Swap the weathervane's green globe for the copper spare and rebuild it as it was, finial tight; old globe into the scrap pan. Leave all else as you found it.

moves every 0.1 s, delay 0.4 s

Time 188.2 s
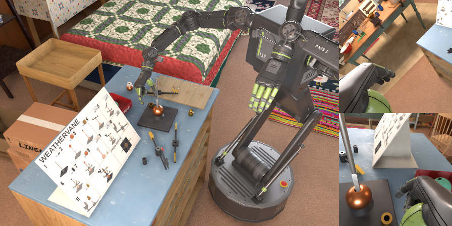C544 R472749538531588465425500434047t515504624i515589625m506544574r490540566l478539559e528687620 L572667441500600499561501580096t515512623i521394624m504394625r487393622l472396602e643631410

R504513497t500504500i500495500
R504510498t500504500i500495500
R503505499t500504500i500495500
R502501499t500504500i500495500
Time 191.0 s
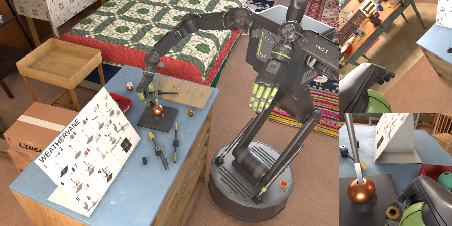C544 R474754536531588465425500434010t515527624i516560626m507544569r490540561l479540555e528689619 L572667441500600499561501580096t515512623i521394624m504394625r487393622l472396602e643631410

R509441487500508500500t500511497i501490497m500500498r500501498
R509441486499508500500t501512497i502489496l500500499
R509443487499508499500t501513497i502488496m500501498e496488498
R508448489499507499500t501514496i502486495r500501499l500501499e494489495
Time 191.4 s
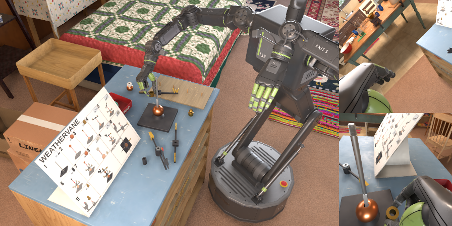C544 R475731533528588462420500440011t516527624i516560626m507544566r490541559l479541553e528678624 L572667441500600499561501580096t515512623i521394624m504394625r487393622l472396602e643631410

R507456491499506499500
R506468493499504499500r499501499
R504478495500503500500
R503488497t501511497i502488496
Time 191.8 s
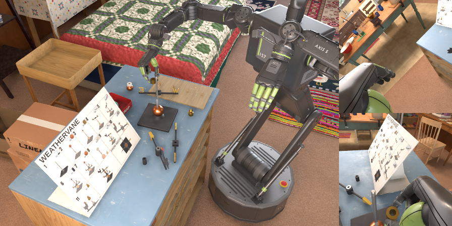C544 R478707527524588458413500450010t516527624i516560626m507545564r490542557l478541552e527673624 L572667441500600499561501580096t515512623i521394624m504394625r487393622l472396602e643631410

Rt500507499i501492498
Rt500506499i501494498m500499501l501499501
Rm500499502r500500501
R502499499r500500502
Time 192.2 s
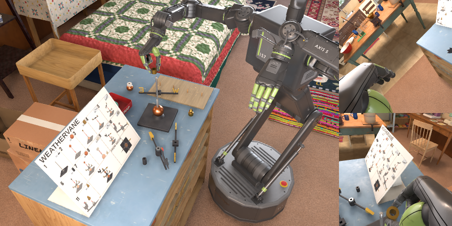C544 R479695524521587456410500456010t516527624i516560625m507545563r490543556l478542551e525672622 L572667441500600499561501580096t515512623i521394624m504394625r487393622l472396602e643631410

R505499495500500501500l500499501
R509499490501500502500
R509501489501500502500
R506503492501500502500
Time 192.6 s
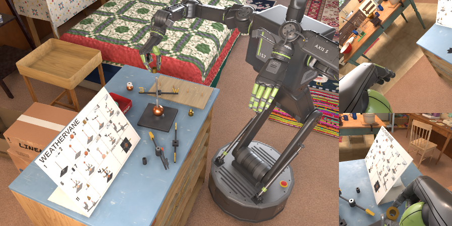C544 R479695524521587456410500456011t516526624i516560625m507544564r490542557l478541552e525672622 L572667441500600499561501580096t515512623i521394624m504394625r487393622l472396602e643631410

R503503495
R501503498
R500503499
R500504500
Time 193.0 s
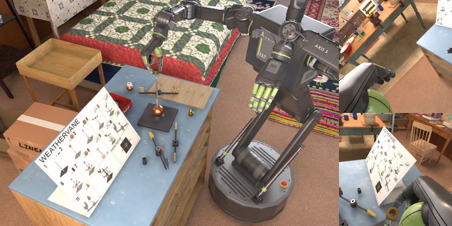C544 R481695520519588457410498456011t516526624i516560625m507544565r490542558l478541553e524673620 L572667441500600499561501580096t515512623i521394624m504394625r487393622l472396602e643631410

R500504499
R501503500
R502501500
hold
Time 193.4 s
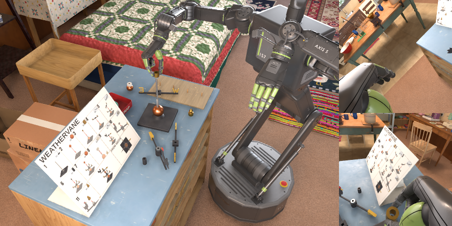C544 R481697519519589457410498456011t516526624i516560625m507544565r490542558l478541553e523674620 L572667441500600499561501580096t515512623i521394624m504394625r487393622l472396602e643631410

hold
R501508500
R501518500
R501528500500500499500
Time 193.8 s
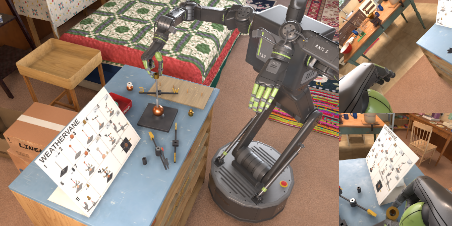C544 R481699519519589457410498456011t516526624i516560625m507544565r490542558l478541553e524674620 L572667441500600499561501580096t515512623i521394624m504394625r487393622l472396602e643631410

R501534500
R501538500
R502538500500501500500
R502536500
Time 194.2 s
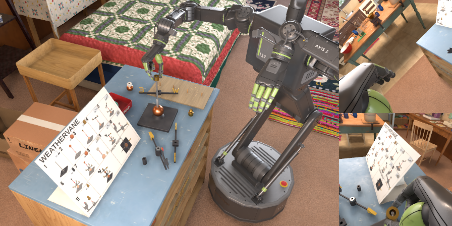C544 R481704519519589457410498456011t516526624i516560625m507544565r490542558l478541553e524676620 L572667441500600499561501580096t515512623i521394624m504394625r487393622l472396602e643631410

R501531500500500499500
R501525500
R501519500
R502518500
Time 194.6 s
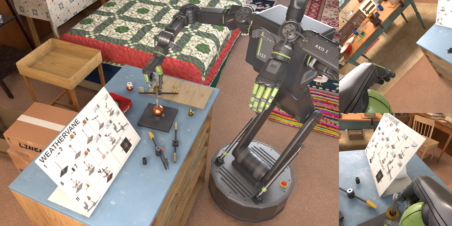C544 R481721519520588458410499456011t516526624i516560625m507544565r490542558l478541553e525680621 L572667441500600499561501580096t515512623i521394624m504394625r487393622l472396602e643631410

R502520500
R501520500
R501518500
R501513500e499502497
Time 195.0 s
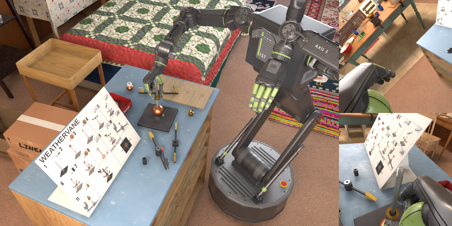C544 R481732519521588458410500456011t516526624i516560625m507544565r490542558l478541553e526683620 L572667441500600499561501580096t515512623i521394624m504394625r487393622l472396602e643631410

R501508500
R501503500
hold
hold
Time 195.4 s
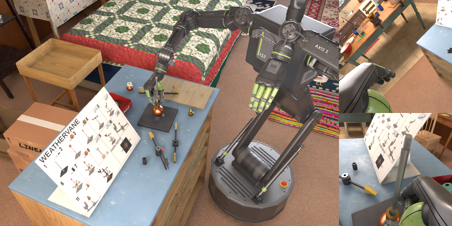C544 R482741519521588458410500456011t516526624i516560625m507544565r490542558l478541553e526686619 L572667441500600499561501580096t515512623i521394624m504394625r487393622l472396602e643631410

Rt500504499i500497499
Rt500499500i500499500
Rt500498500i500502500
Rt500495500i500504500
R501498500t500490500i500514500m500500502r500500502l500500502
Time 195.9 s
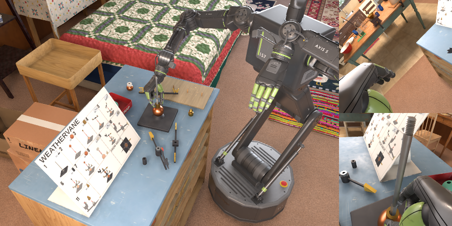C544 R481742519520588458410500456011t516527624i516560625m507544565r490542558l478541553e526686619 L572667441500600499561501580096t515512623i521394624m504394625r487393622l472396602e643631410

Rt500485500i500521500l501498503
R501498500t500490500i500516500m500498505r501497504l501498503
Rm499500506r500498504l501499503
Rm499500506r500499504
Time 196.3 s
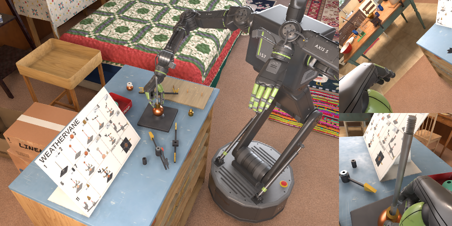C544 R482742519521588458410500456018t516522624i516565626m507544565r490542559l478540553e526686618 L572667441500600499561501580096t515512623i521394624m504394625r487393622l472396602e643631410

Rr500500502l500500502
R501494501m500500502r500500502l500500502
R500486503r500500502
R498480507500499501500
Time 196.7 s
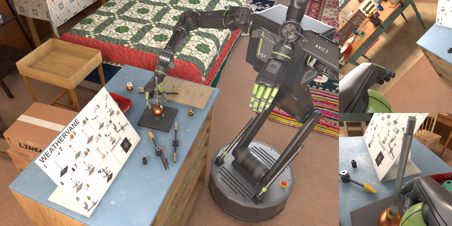C544 R482742519521588458410500456036t515512624i515581626m506544572r490540563l479539557e526686619 L572667441500600499561501580096t515512623i521394624m504394625r487393622l472396602e643631410

R497479511500497501500
R498486514501493500500
R498497518501489500500
R498506523501485501500
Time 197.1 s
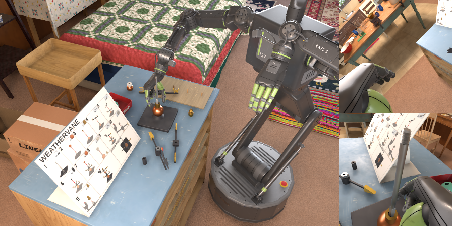C544 R481738521520588458411499455036t515512624i515581626m506544574r490540566l478539559e526683620 L572667441500600499561501580096t515512623i521394624m504394625r487393622l472396602e643631410

R498511527501481501500
R498513530502478502500
R499514531501476502500
R500514531501476502500
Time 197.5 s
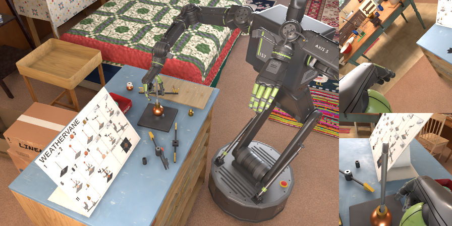C544 R480736529526589463418500442036t515512624i515581626m506544574r490540566l478539559e528679624 L572667441500600499561501580096t515512623i521394624m504394625r487393622l472396602e643631410

R500514532501475502500
R500514532501475502500
R500514531501475502500
R500514530501477502500
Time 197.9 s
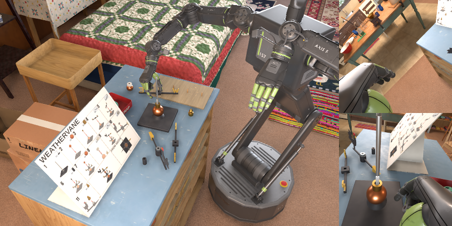C544 R480741541535590473439500421036t515512624i515581626m506544574r490540566l478539559e529680625 L572667441500600499561501580096t515512623i521394624m504394625r487393622l472396602e643631410

R500512527501480502500
R501509521501483501500
R501506515500487501500
R501503509500492501500
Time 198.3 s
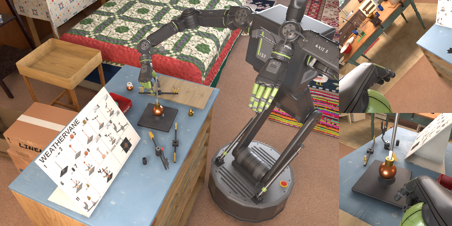C544 R480748557540591489474500403036t515512624i515581626m506544574r490540566l478539559e527686620 L572667441500600499561501580096t515512623i521394624m504394625r487393622l472396602e643631410

R501501504
hold
hold
R502498500
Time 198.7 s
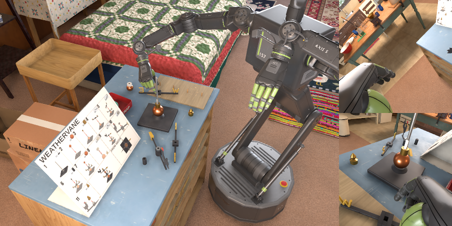C544 R480752564541591496493499400036t515512624i515581626m506544574r490540566l478539559e525688616 L572667441500600499561501580096t515512623i521394624m504394625r487393622l472396602e643631410

hold
hold
R503506499t500505500i500495500
R505513499501499500500
R506516499
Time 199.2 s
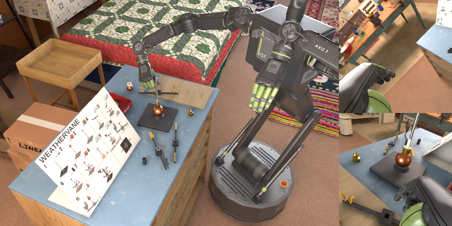C544 R480752564541591497494499400036t515512624i515581626m506544574r490540566l478539559e525688616 L572667441500600499561501580096t515512623i521394624m504394625r487393622l472396602e643631410

R506514499500499500500t499504500i499495500
R505508499t499504500i499495500
Ri500495500
Rt500504500i500494500
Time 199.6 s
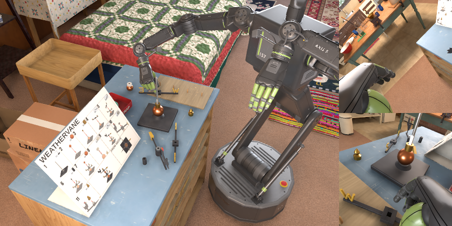C544 R482756564541591498495500400029t516516624i516577626m506544574r490540566l478539559e525690615 L572667441500600499561501580096t515512623i521394624m504394625r487393622l472396602e643631410

Rt500505500i500494500
Rt500505500i500494500
Rt500506500i500494500
Rt500506500i500494500
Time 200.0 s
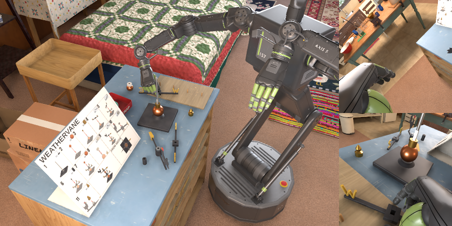C544 R483759564541591498495500400025t515518625i515571626m506544574r490540566l478539559e526691615 L572667441500600499561501580096t515512623i521394624m504394625r487393622l472396602e643631410

Rt500507499i500499499
Rt499507499
Rt499507499
Rt499504499i500495499
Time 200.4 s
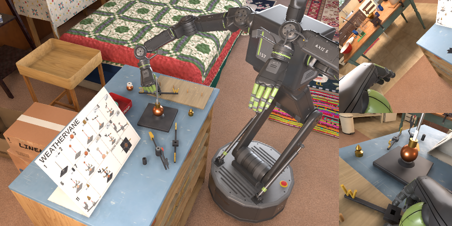C544 R483759564541591498495500400018t516521625i515566626m506544574r490540566l478539559e526691615 L572667441500600499561501580096t515512623i521394624m504394625r487393622l472396602e643631410

R501499499t500512497i502486497m500500498r500500498l501501499
Rt501519494i503478493m500500497r500500497l501500497
Rm500500497
Rt501512497i502488497m500500497r500500497l501500497
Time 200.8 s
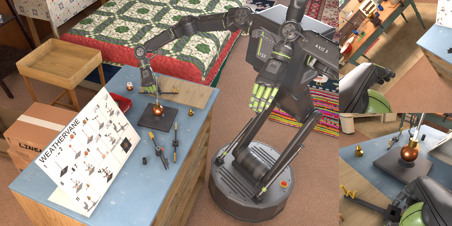C544 R483759564541591498495500400014t516525625i515566625m506544574r490540566l478539559e526691615 L572667441500600499561501580096t515512623i521394624m504394625r487393622l472396602e643631410

Rt500509498i501491498m500500497r500500497l501501498
Rm500500497l501501498
Rt500510498m500500497r500500497l500500498
Rm500500497l500500498
hold
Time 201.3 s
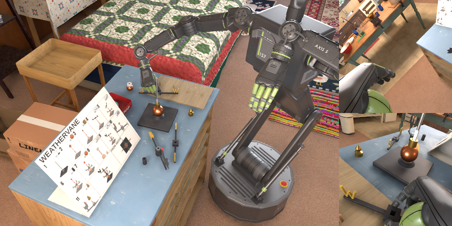C544 R483759564541591498495500400013t516526624i515563625m506544570r490540562l479539556e526691615 L572667441500600499561501580096t515512623i521394624m504394625r487393622l472396602e643631410

Rm500500497r500501497l500501498
hold
hold
Rm500501498r500501499l500501499
hold
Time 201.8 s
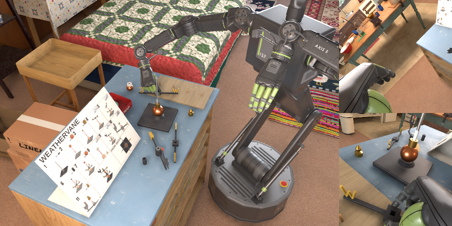C544 R483759564541591498495500400013t516525624i515564625m506544566r490540559l479540553e526691615 L572667441500600499561501580096t515512623i521394624m504394625r487393622l472396602e643631410

hold
Rr499501499
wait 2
R501494500
R501489500
R501486500
R501487500e499491504
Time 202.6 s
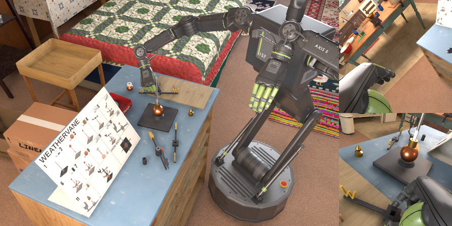C544 R483759564541591498495500400014t516526624i515564625m506545562r490542556l478541551e526691615 L572667441500600499561501580096t515512623i521394624m504394625r487393622l472396602e643631410

R501490499t502511498i502489497r500501500
Rt502513497i502486496
Rt502516496i503484495
Rt502518495i503482494
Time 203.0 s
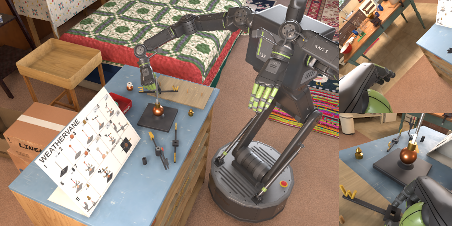C544 R483755564541591498495500400014t515526624i515564626m506545562r490542556l478541551e526689617 L572667441500600499561501580096t515512623i521394624m504394625r487393622l472396602e643631410

R501497500t502521493i504479492
R501490500t502522493i503478491
R501481499
R500469495500503501500
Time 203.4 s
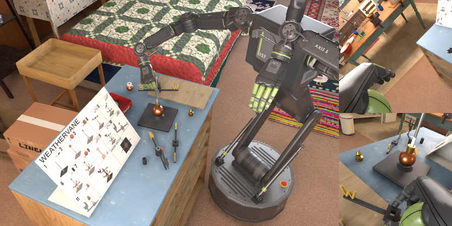C544 R482754564541591498495500400013t515526624i515564625m506545562r490543556l478541551e525688617 L572667441500600499561501580096t515512623i521394624m504394625r487393622l472396602e643631410

R498461490500506501500
R497454481499508500500
R496451473499509500500
R496451467499509501500
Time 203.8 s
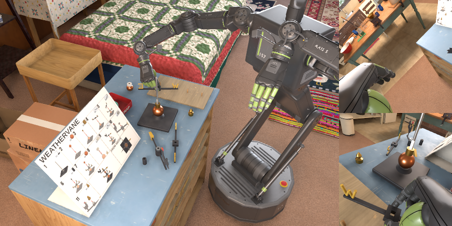C544 R482749563541591498495500400013t515526624i515563625m506545562r490543556l478541551e526685619 L572667441500600499561501580096t515512623i521394624m504394625r487393622l472396602e643631410

R497453464499508501500
R498455460499506500500
R498457458499506500500
R499458458500505501500e485494477
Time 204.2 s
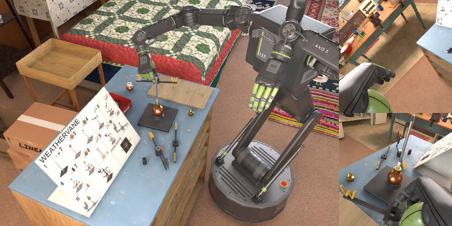C544 R480733556540592493484499401013t515526624i515563625m506545562r490543556l478541551e526681621 L572667441500600499561501580096t515512623i521394624m504394625r487393622l472396602e643631410

R499460459500505501500e485491476
R499464463499505501500e486492476
R500470469499504500500e489497477
R500477477499503500500e492497482
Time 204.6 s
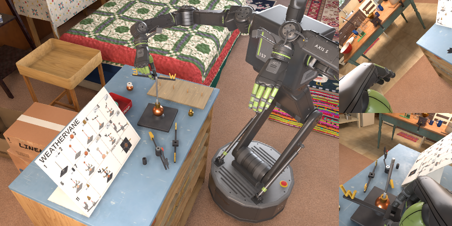C544 R478712537538592488473498404013t515526624i515563625m506545562r490543556l478541551e520678612 L572667441500600499560501580096t515512623i521394624m504394625r487393622l472396602e643631410

R500485485
R501491492t506524493i503481493
R501495495
R501498498500501501500t509525492i503482493
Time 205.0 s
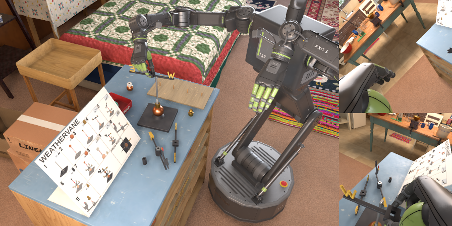C544 R476698522536592485467498405013t515525624i515562625m506545562r490543556l478541551e514676603 L572667441500600499561501580096t515512623i521394624m504394625r487393622l472396602e643631410

Rt504525492
hold
Rt500523493
hold
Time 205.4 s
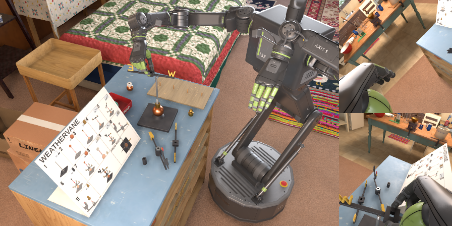C544 R476696519536592485466497406014t516525624i515562625m506545562r490543556l478541551e514675602 L572667441500600499561501580096t515512623i521394624m504394625r487393622l472396602e643631410

R502499501
hold
hold
hold
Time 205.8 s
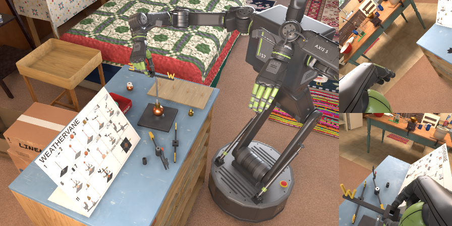C544 R476696519535592484466497406013t517526624i515563625m506545562r490543556l478541551e514675602 L572667441500600499561501580096t515512623i521394624m504394625r487393622l472396602e643631410

R509498501499501500500
R516499502497502500500
R516500501496503501500
R512502500497502501500
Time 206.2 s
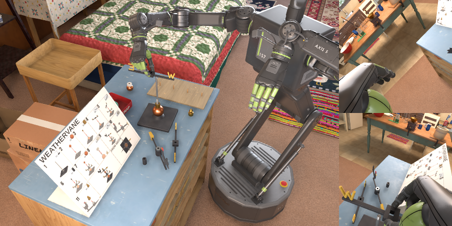C544 R476696519535592485466497406013t517526624i515563625m506545562r490543556l478541551e514675602 L572667441500600499561501580096t515512623i521394624m504394625r487393622l472396602e643631410

R507503498
R502503498
R500503498
R500503498
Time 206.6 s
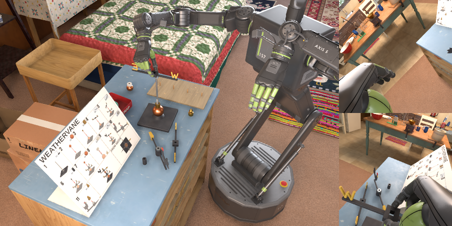C544 R481696519534592480463493407013t517526624i515563625m506545562r490543556l478541551e517676608 L572667441500600499561501580096t515512623i521394624m504394625r487393622l472396602e643631410

R501503499
R501503499
R501502499
hold
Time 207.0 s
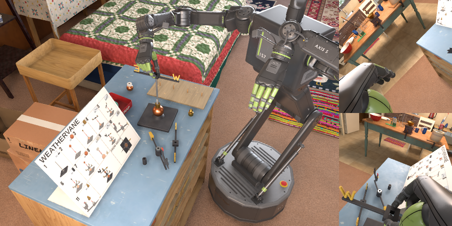C544 R481699519534592479463493407013t517526624i515563625m506545562r490543556l478541551e517677608 L572667441500600499561501580096t515512623i521394624m504394625r487393622l472396602e643631410

hold
R501508499
R501518499
R502530500
